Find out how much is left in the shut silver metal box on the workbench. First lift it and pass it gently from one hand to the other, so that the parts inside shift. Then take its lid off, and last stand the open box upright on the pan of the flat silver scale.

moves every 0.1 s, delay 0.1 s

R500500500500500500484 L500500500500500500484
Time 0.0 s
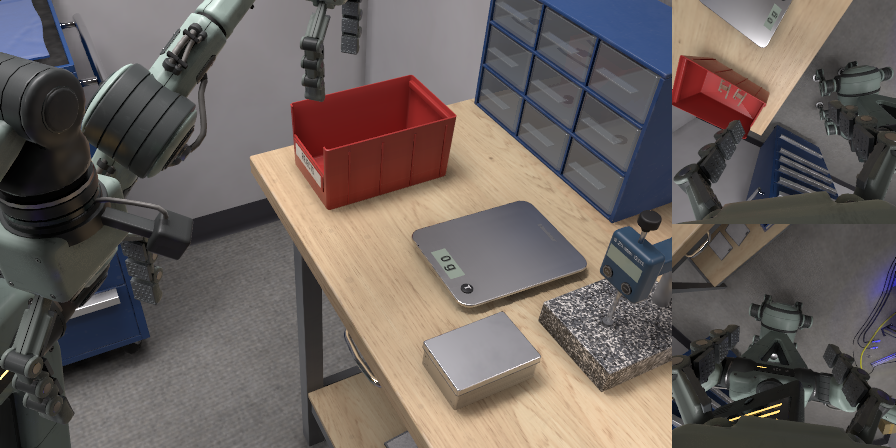C541 R453613337500600500465500406116e417591271 L500608444500600500465500406116e455587384

R502501501500499499500
R505503502499498498500e497497502 L501501500500501499500
R511507505498496495500e494494505 L502502501499504498500
R517511508497494492500e492492506 L502503501499506497500
R523514511497492489500e492491507 L503504502498506496500
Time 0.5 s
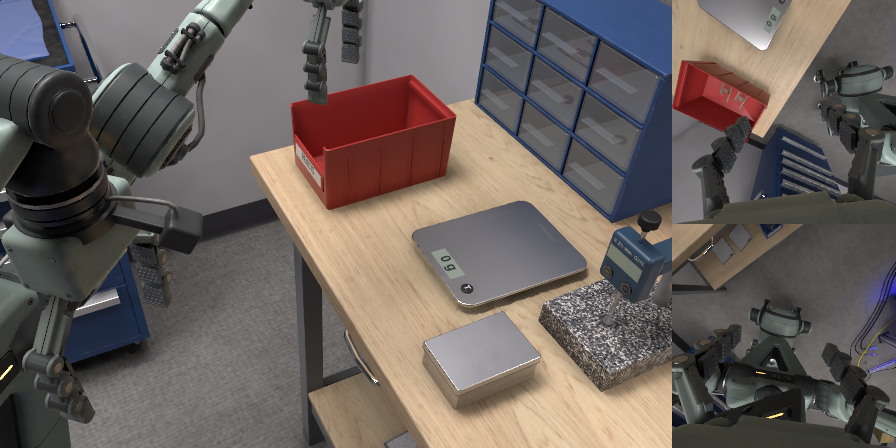C541 R457616339507600498471500404102e415589273 L500609444503600499461500408100e454586383

R527517512497491486500e496495506 L504505502498508495500
R529518514497490485500e502500503 L505506502497509495500
R531519514497489485500e506503501 L505506502497509495500
R531519514498489485500 L505505502497508495500
R530519514499490485500 L505505501497509495500
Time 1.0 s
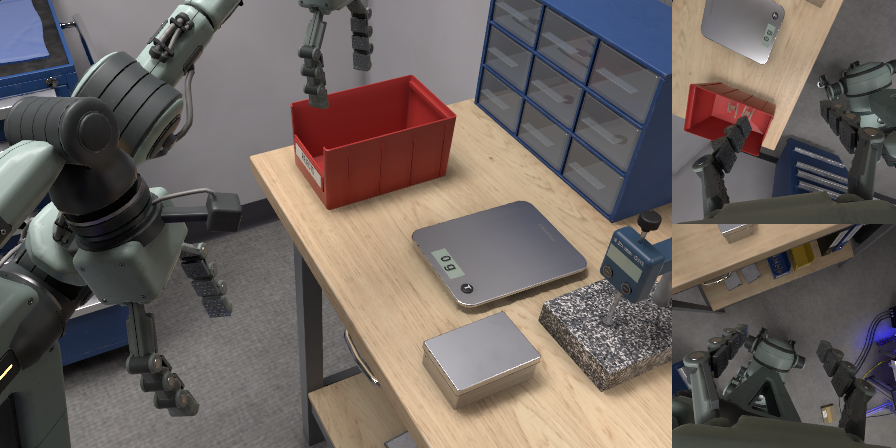C541 R473626347533594496490499401100e417589275 L503612445511599493447500415100e451584385

R530518515500490484500e513511495 L504505501497509496500
R530518515500489484500 L504505502497509496500
R530518515501489485500 L505506502497509496500
R530518515502489485500 L505506502497508495500
R531519515502489484500 L504505502496508496500
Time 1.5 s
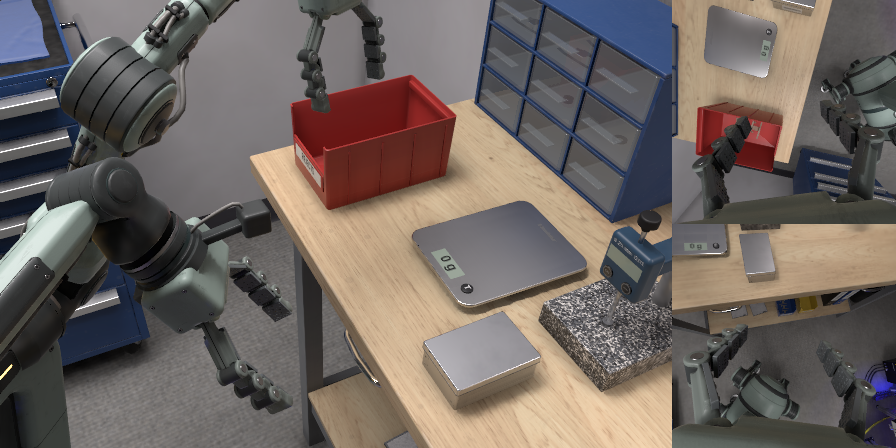C541 R490636355558581505509500400100e423595273 L505615446518597484433500426100e449582389

R530519514503489484500 L504505502496509496500
R530518515504489485500 L505505502496509496500
R530518514504490485500 L504505501496508496500
R529520515504490486500 L504505501496508496500
R528522515504490488500 L504505502495509497500
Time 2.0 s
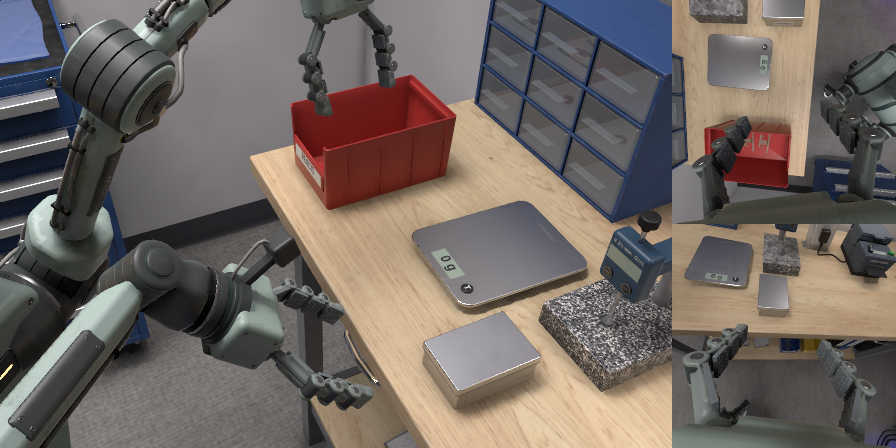C541 R506646363576562522529500404100e431603269 L508618447521594474422500438100e448580395

R528525514504492489500e517521499 L505506502495509497500e498497517
R528527514504493491500 L505506502496509497500
R525526513504494492500 L503505501496508497500
R522524510503496494500 L503504501496507497500
R516518508502497496500 L503503501497505498500
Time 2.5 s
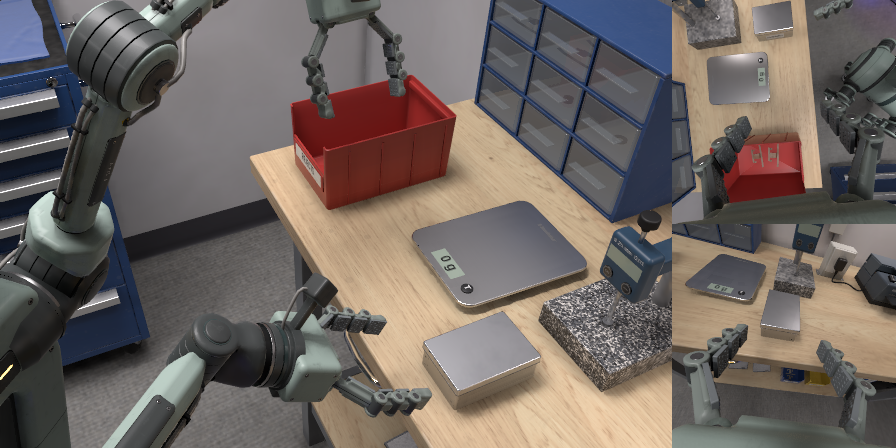C541 R520660370581548535540500408100e441616270 L510621448521590462412500452100e448579403

R510511505502498497500 L501502501498503499500
R505506503
R502503501 L500500500
L501500500500500500500
hold
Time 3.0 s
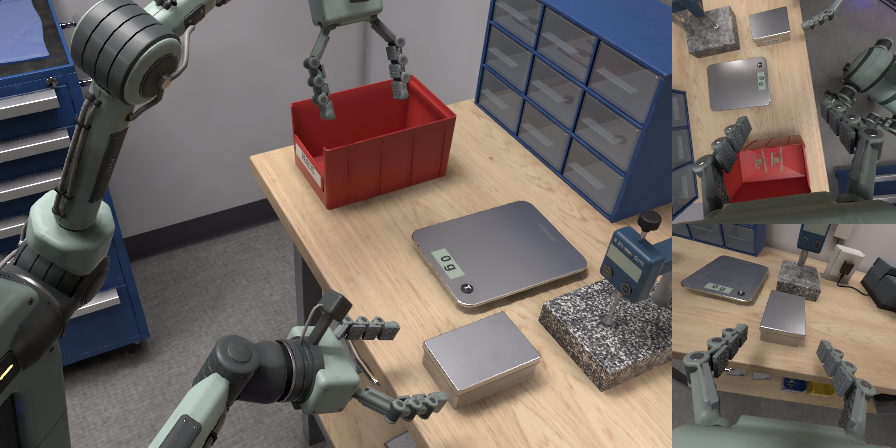C541 R523664372581545537542500409100e443620271 L510621448521589460411500454100e448580404

R500500500 L500500500
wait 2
R501502501
R503505502
R507509503
R510514505
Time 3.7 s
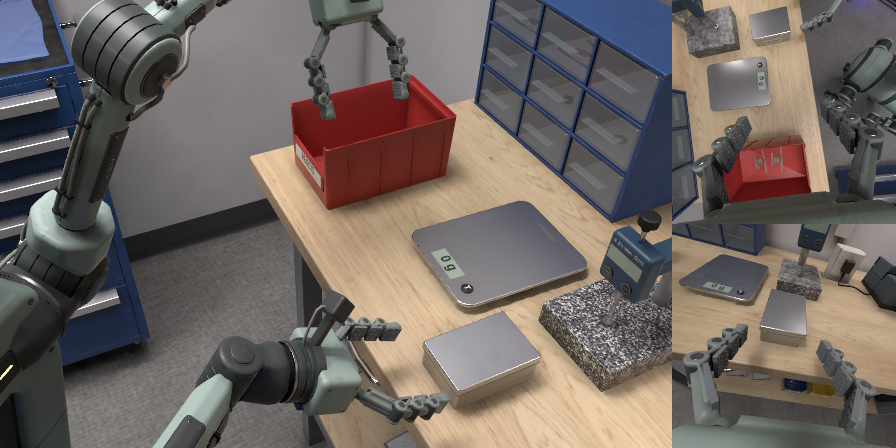C541 R525666373581545537542500409100e445621272 L510621448521589460411500454100e448580404

R512517506
R513518506500500499500
R512516505
R510514504
R507510503
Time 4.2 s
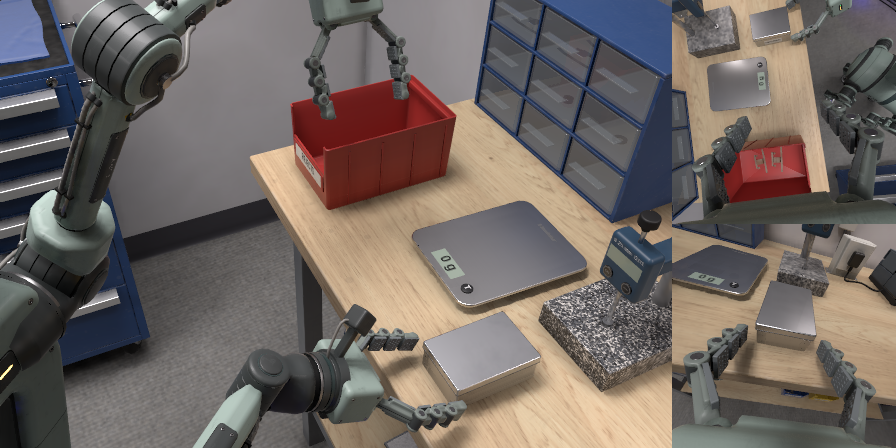C541 R531675376581544537542500409100e450628276 L510621448521589460411500454100e448580404

R505506502
R502504501
hold
R500500500
R500500500500500500466
hold
R500500500
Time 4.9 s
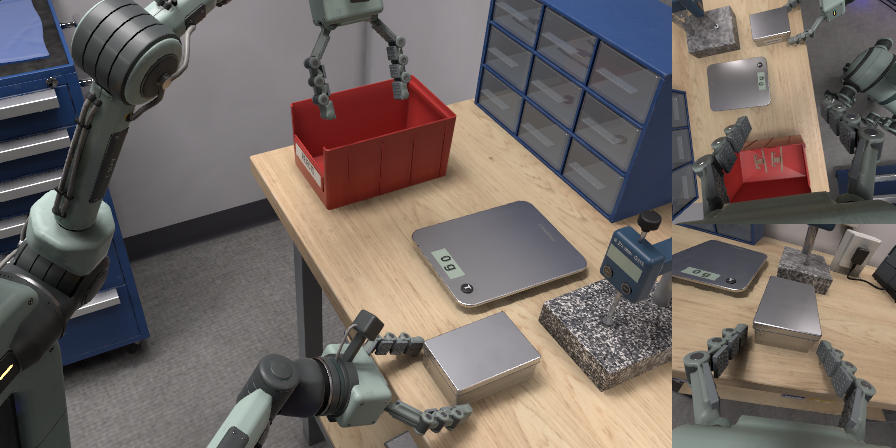C541 R532677376582544537542500409100e451630277 L510621448521589460411500454100e448580404

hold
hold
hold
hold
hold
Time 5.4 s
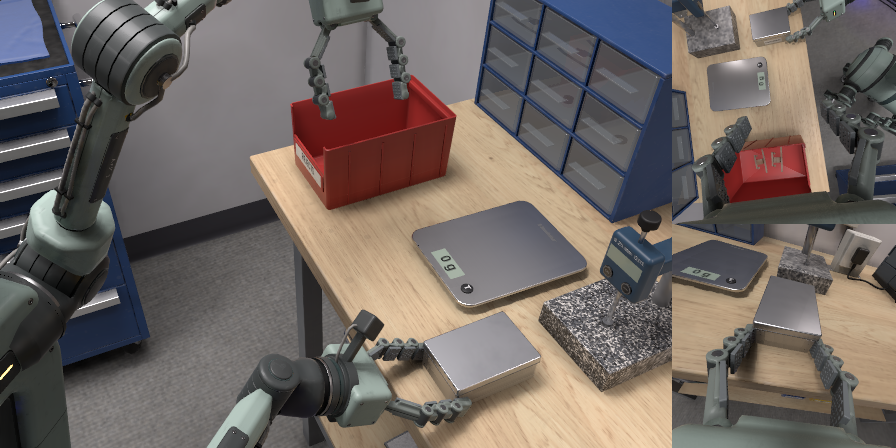C541 R532677376582544537542500409079e451630277 L510621448521589460411500454100e448580404

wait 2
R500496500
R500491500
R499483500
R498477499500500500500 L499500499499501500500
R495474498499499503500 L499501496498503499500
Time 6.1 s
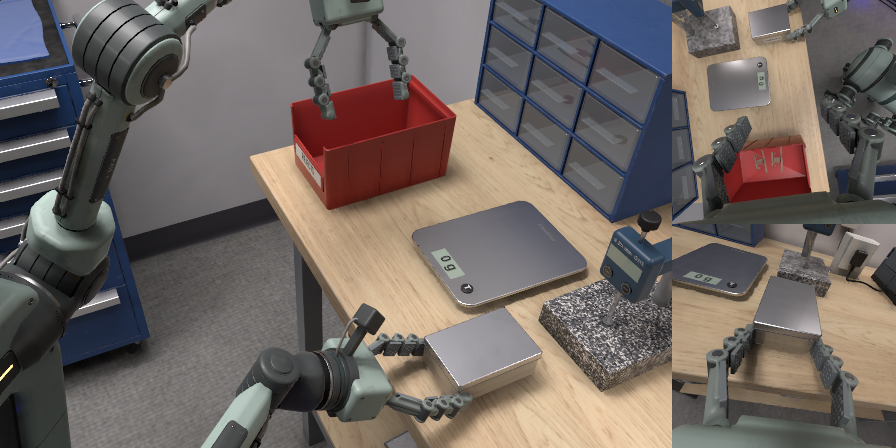C541 R532672376581545537542500409080e449625277 L510621448520589460411500454100e448580405

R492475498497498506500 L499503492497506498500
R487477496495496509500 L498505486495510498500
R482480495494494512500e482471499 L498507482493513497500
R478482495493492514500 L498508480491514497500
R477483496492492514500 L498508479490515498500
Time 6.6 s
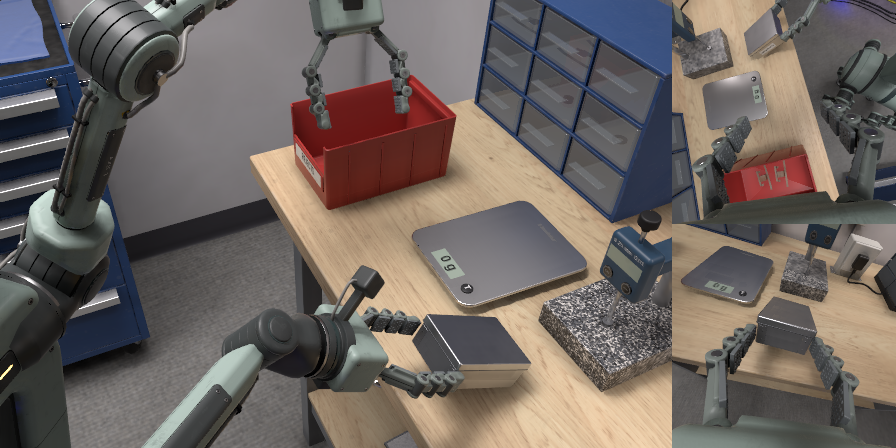C541 R525659374570560539548500412080e441611276 L510624441516584449405500470100e447579406

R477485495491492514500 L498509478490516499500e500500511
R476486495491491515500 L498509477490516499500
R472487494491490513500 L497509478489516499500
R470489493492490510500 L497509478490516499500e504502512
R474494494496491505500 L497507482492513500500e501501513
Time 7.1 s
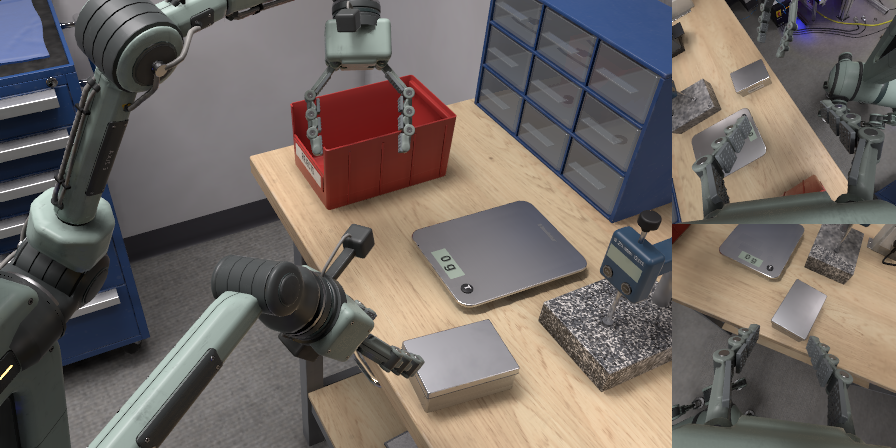C541 R511651371547580537563500422066e439609275 L508629429500572431400500500100e448580412

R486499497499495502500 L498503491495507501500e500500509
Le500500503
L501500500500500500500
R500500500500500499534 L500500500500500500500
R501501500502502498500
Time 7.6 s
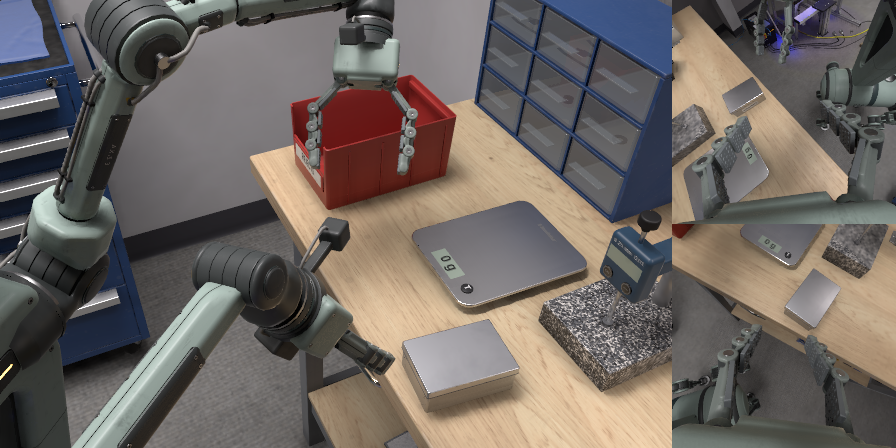C541 R506650370542582538568500426066e438610273 L508630425493568427400500510100e449580414

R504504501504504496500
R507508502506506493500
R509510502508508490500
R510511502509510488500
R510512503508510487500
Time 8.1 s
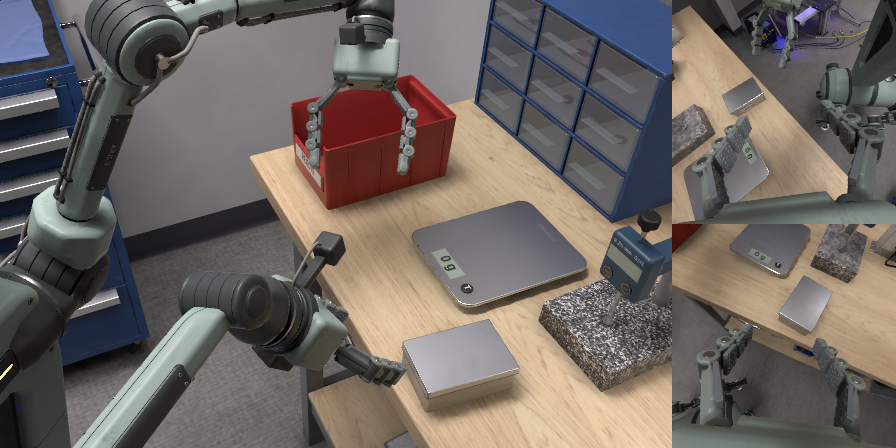C541 R509653371556572541559500419099e436609270 L508630425492568427400500510100e449580414

R510512503508510487500
R509512503508510487500
R509512503507510487500
R510512503506509486500
R510511502506509486500
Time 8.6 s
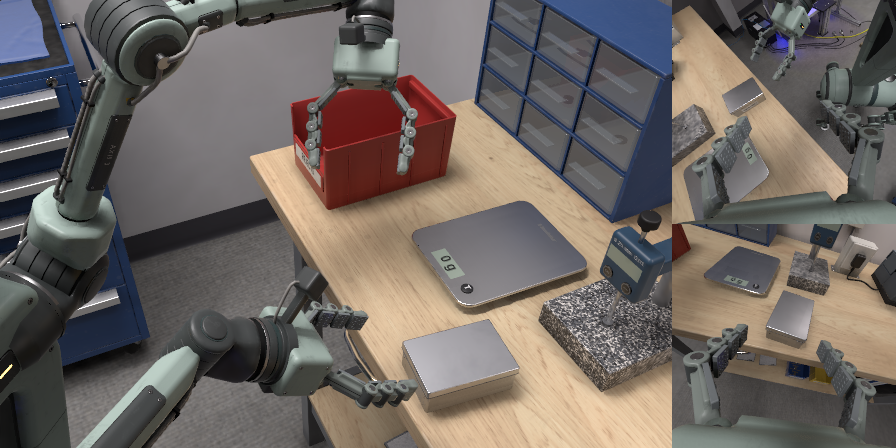C541 R515660372579549537543499410100e438610273 L508630425492568427400500510100e449580414

R509510502506509487500
R506507502504506491500
R504504502502504494500
hold
R500501500500501499500
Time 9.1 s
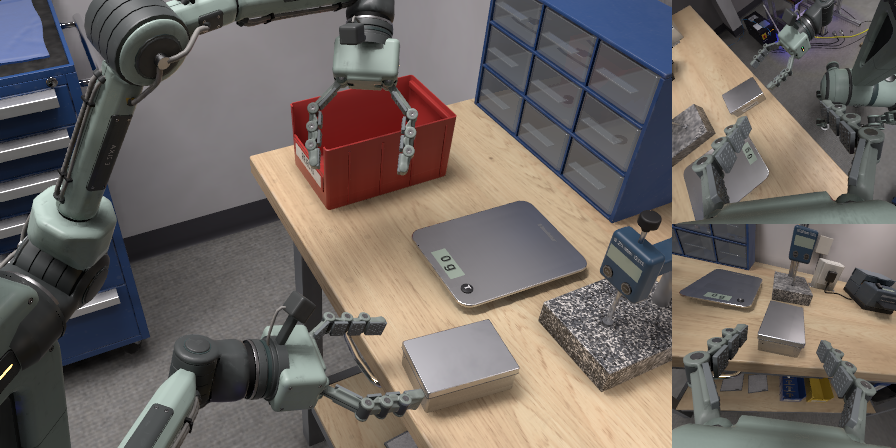C541 R518664373590532530532500405100e445618276 L508630425493568427400500510100e449580414

R500500500
hold
hold
hold
R502503501
R504506501
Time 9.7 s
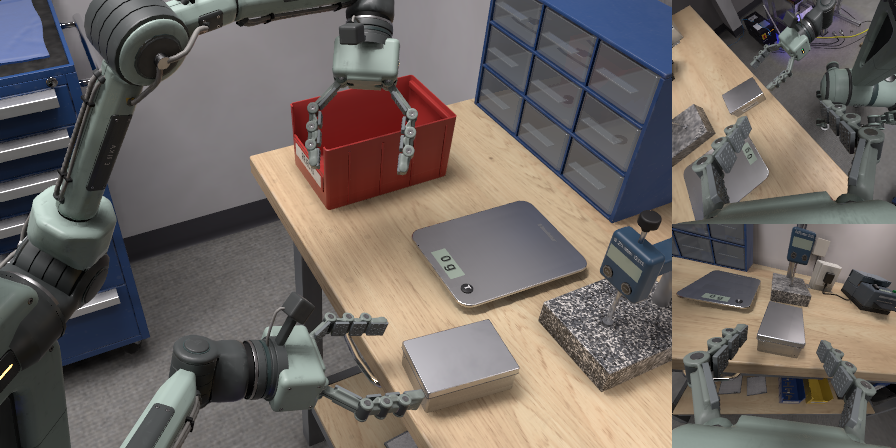C541 R519665373590531530531500405100e445618277 L508630425493568427400500510100e449580414

R507511502
R509515504
R511518504501501499500
R511518504
R510516503500500500500
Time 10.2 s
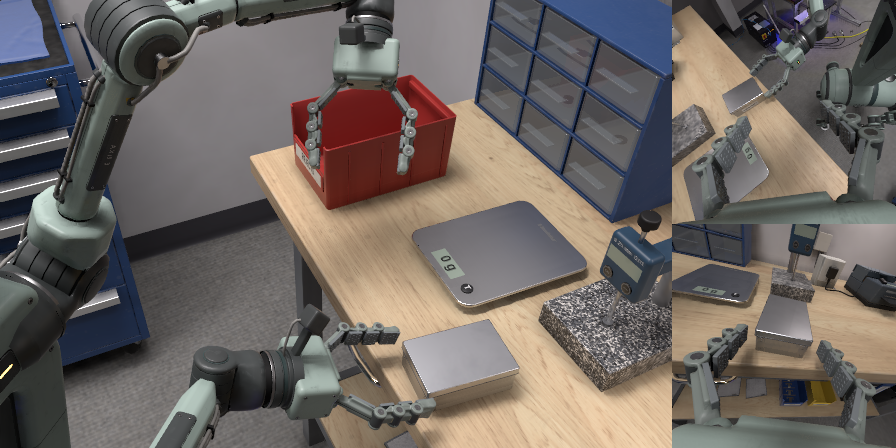C541 R524673375591530529530500405100e450625280 L508630425493568427400500510100e449580414

R508513503
R505508502
R503505501
R502502500
hold
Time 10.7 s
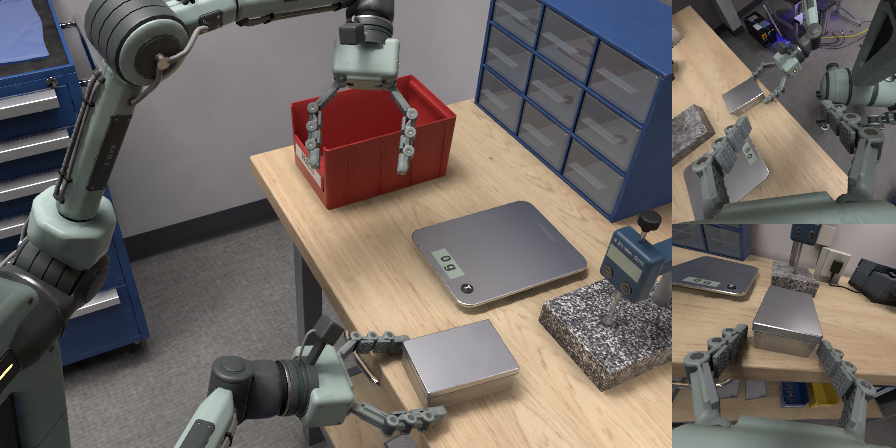C541 R526677376591531529531500405100e452628281 L508630425493568427400500510100e449580414

hold
R499500500500500500466
hold
hold
hold
hold
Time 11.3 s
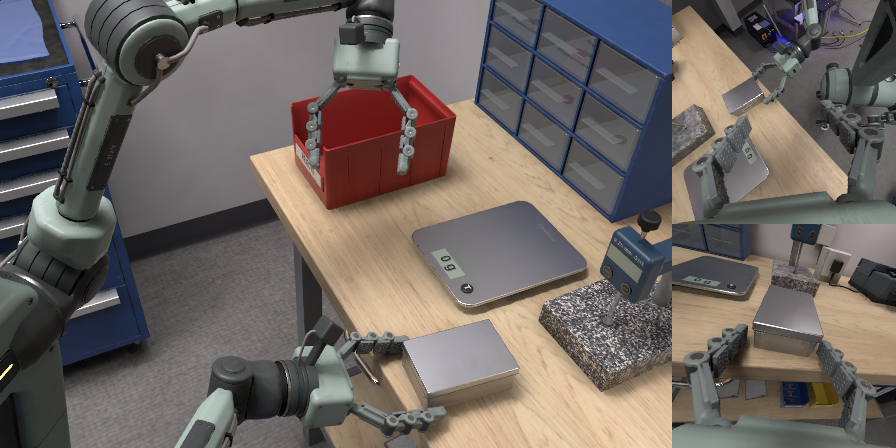C541 R526677376591531529531500405097e452628281 L508630425492568427400500510100e449580414

hold
hold
hold
hold
hold
R500494500
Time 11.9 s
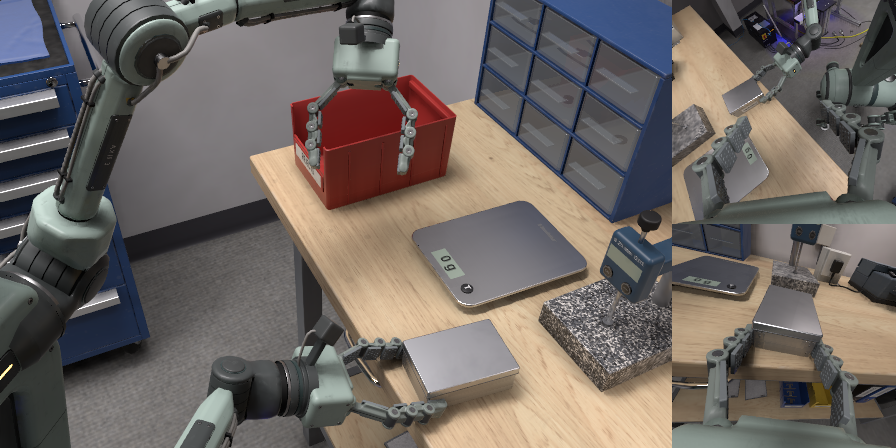C541 R526677376591531529531500405079e452628281 L508630425492568427400500510100e449580414

R500488500
R500478500
R500473499
R499476500
R499483501
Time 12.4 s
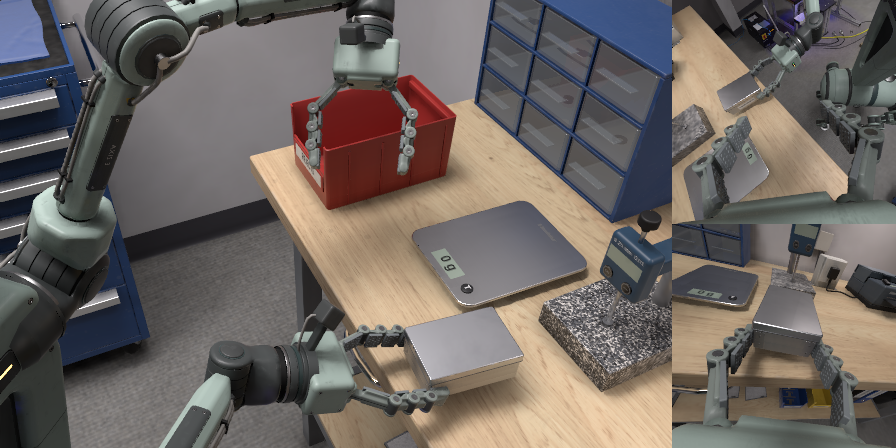C541 R526668376590531529531500405079e448622280 L508630425492568427400500510100e449580414

R500491500
hold
hold
hold
R499498500500500501500 L500500499
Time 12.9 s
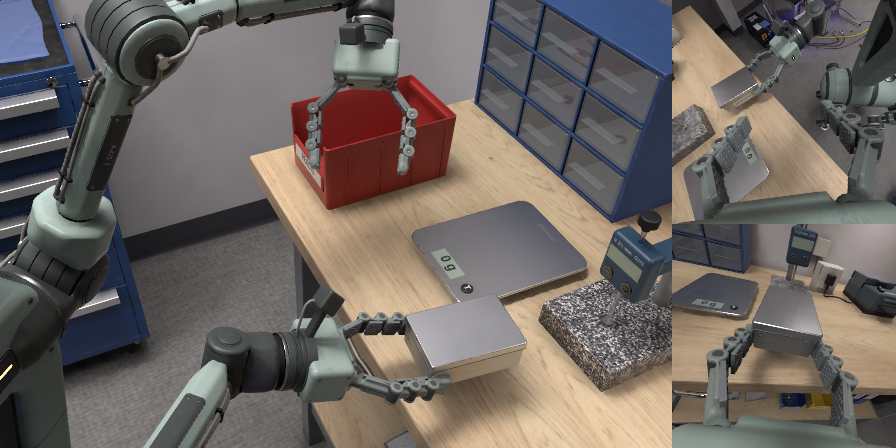C541 R526664376590531529531500405079e448620280 L508630425492568427400500510100e449580414

R499496500499500503500 L500501498499501500500e499500504
R499491499497499507500 L500502496498503500500e499500507
R498488499496499511500 L500502495497504500500e500501508
R498484499495499514500 L500503493496505501500e501501510
R497483499495499515500 L501504492496506501500e502502512
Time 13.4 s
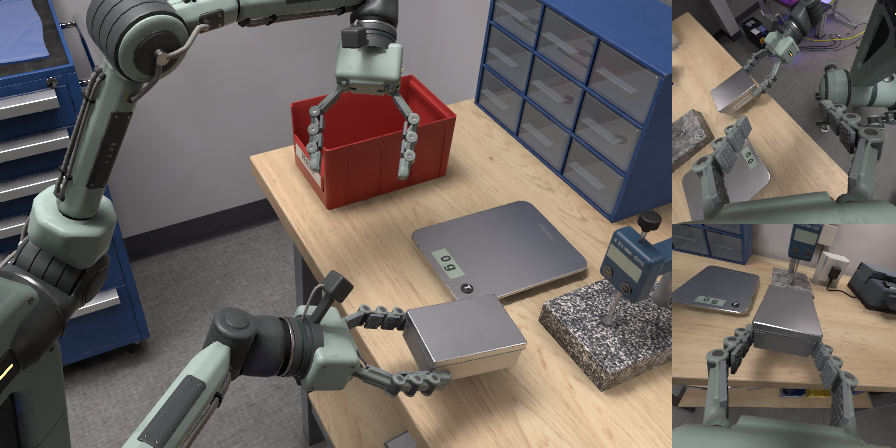C541 R525661376585546528532500405079e443611282 L508631423489565425401500515100e449580418

R497481500495499516500 L501504492496506501500e502503512
R496482499495498516500 L501504492496506501500e502503512
R493483499495496514500 L501503492495505500500e502503512
R490486498496494511500 L501504492495505500500e502504512
R485491496497491506500 L500504491496506501500e503505513
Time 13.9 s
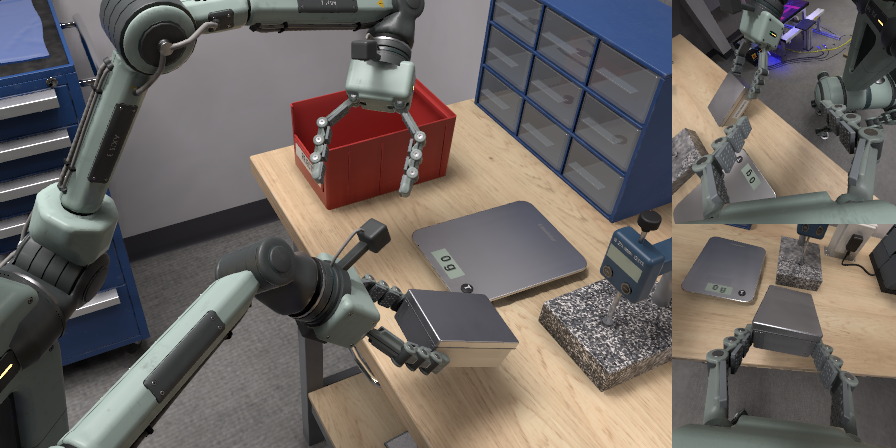C541 R523651375565571526537500407079e441607285 L509633419479559422403500526100e450582424

R482495495499489502500 L501504491496506502500e504505513
R479499494502487497500 L501504491496506501500e504505513
R478502494504486493500 L501504492496506501500e504506513
R477503494505486491500 L500503492496505501500e504506513
R478504495506486491500 L500504492496505501500e504506511
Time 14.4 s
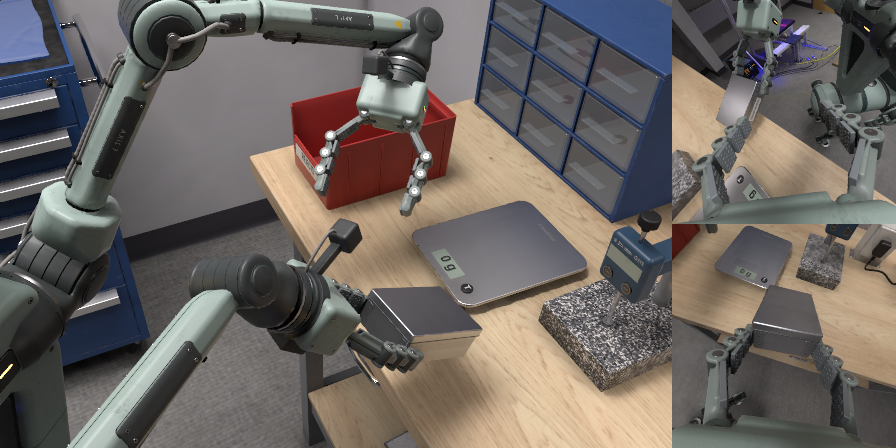C541 R512650372560568542557500418079e437611269 L509636414468552421407500537100e452585431

R478504495508486492500 L499506491497504501500e504505506
R478505495509486492500 L498508491498503501500e504503500
R478504495509486492500 L497510490498502501500e505500491
R478503495509486492500 L496511490e505497484
R478504494509486493500 L495513490e503496485
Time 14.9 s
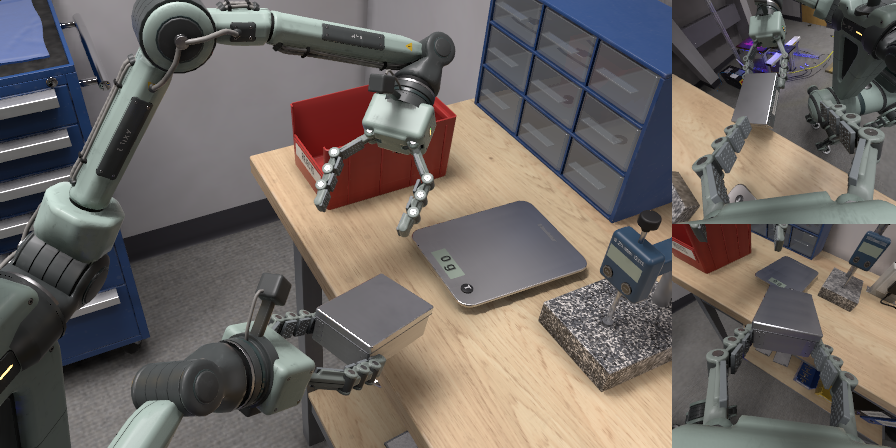C541 R500652370555551566577500436079e431625249 L508640409462547420410500543100e455586429

R478504494509487493500 L495512490e502497485
R481503496509488494500 L496511491e503498484
R484503497508490496500 L496510492e503499486
R490502497506493497500 L497507495e501499491
R494501498503496498500e499519495 L499503497
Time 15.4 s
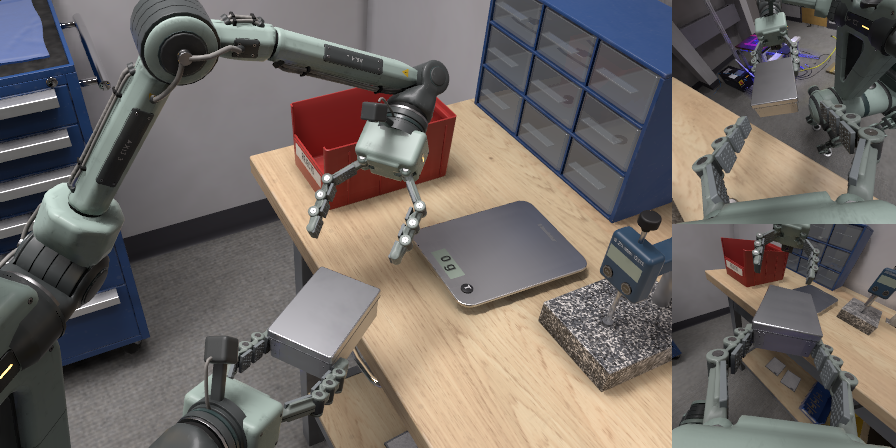C541 R489654367543533584589500455079e426640239 L506646404462547420410500543100e456585422

R496500500502498499500e502518498 L500501499
Re504521499 L500501499
hold
hold
R500499500501500500500
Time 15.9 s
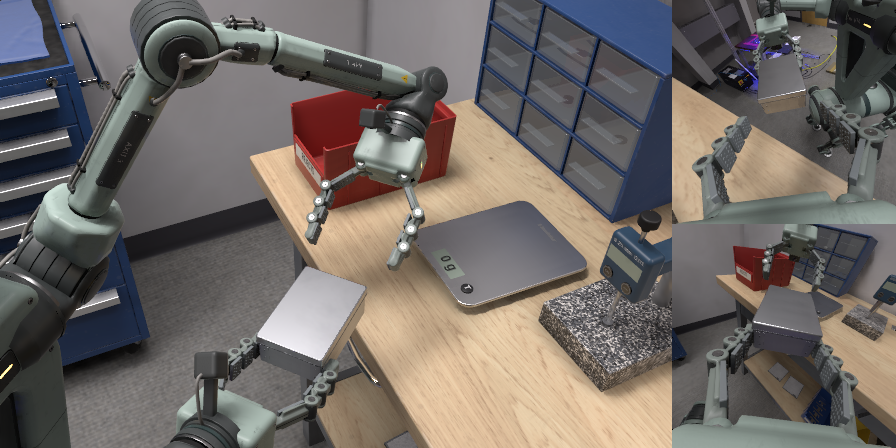C541 R488655367541531586590499457079e427647238 L506647403462547420410500543100e456585422

hold
L499500500
L498502498
L497504494
L495508488501500499500
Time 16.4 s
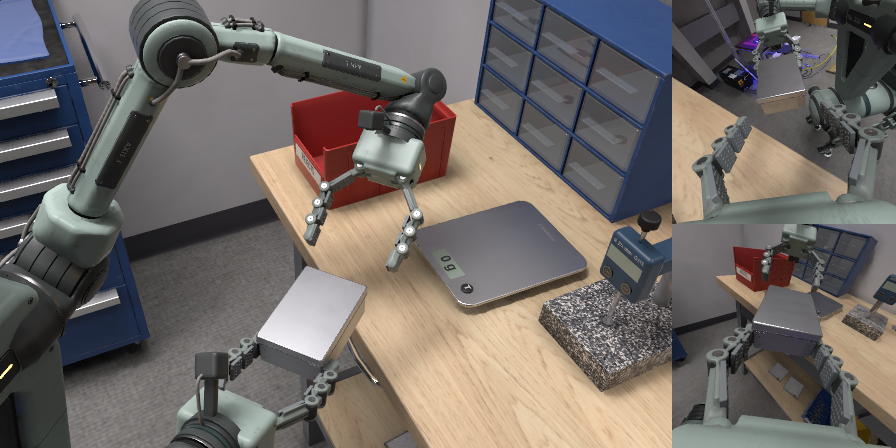C541 R488655367541531586590500457079e427647238 L505648402462547420410500543100e456585421

L492511484
L491512483e498496483
L492511484e501498477
L495509487501499499500e500499481
L497506491e499499490
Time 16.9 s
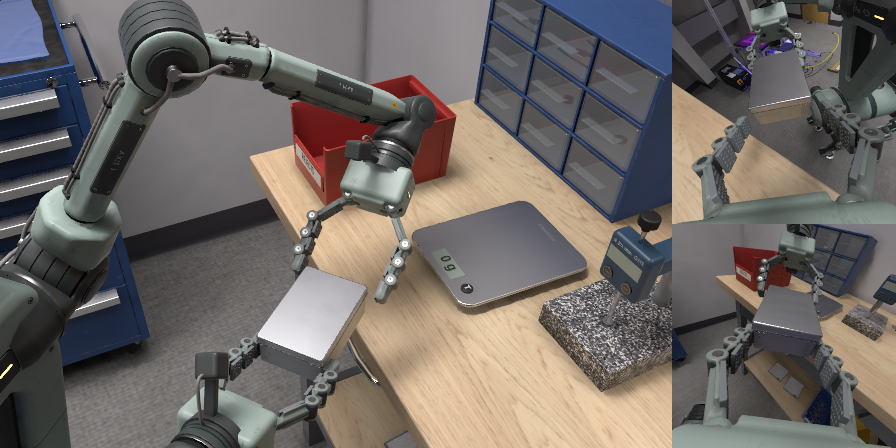C541 R488655367541531586590500457079e427647238 L501654394464549421409501542100e455583412

L498502497
hold
hold
L500499500500500500466
hold
hold
